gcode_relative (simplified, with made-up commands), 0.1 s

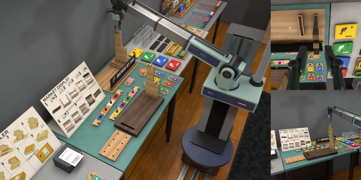R 5 -860 1117, 0 0 -100, -100 0 0, 34. Base. Camera 1497 107 2148, -64 -35 -68, -48 87 0

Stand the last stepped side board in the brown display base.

G91 G1 X-0.9 Y-0.5 Z-6.0
